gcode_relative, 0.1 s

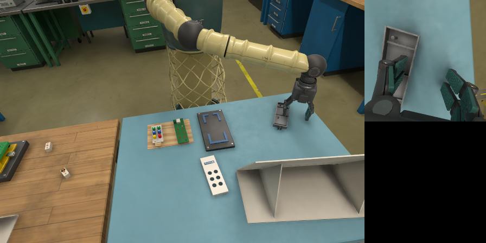R 807 308 22, 0 -1 -100, 53 85 -1, 78. Base. Camera 1464 -232 713, -72 4 -69, 14 99 -10

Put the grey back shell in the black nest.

G91 G1 X-1.3 Y-2.0 Z10.1
